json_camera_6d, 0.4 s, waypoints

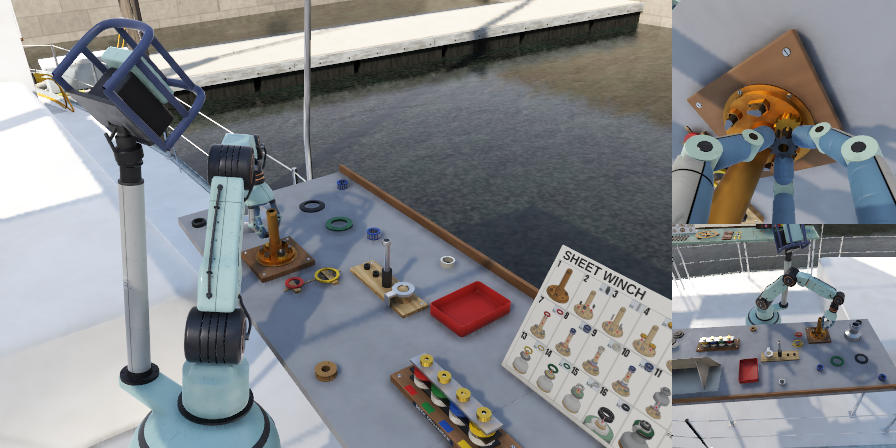R -208 23 1752, 17 95 28, 51 -33 79, 19, tips 0 -18 146, 15 8 146, -16 9 146. Base. Camera 941, -5 -87 -49
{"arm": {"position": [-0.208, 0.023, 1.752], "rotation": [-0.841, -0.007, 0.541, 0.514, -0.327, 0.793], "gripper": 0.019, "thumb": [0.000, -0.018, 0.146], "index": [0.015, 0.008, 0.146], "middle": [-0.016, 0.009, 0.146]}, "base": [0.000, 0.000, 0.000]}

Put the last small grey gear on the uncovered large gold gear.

{"arm": {"position": [-0.201, 0.029, 1.754], "rotation": [-0.841, -0.008, 0.541, 0.514, -0.328, 0.793], "gripper": 0.004, "thumb": [0.000, -0.008, 0.142], "index": [0.004, 0.000, 0.139], "middle": [-0.004, 0.002, 0.140]}, "base": [0.000, 0.000, 0.000]}
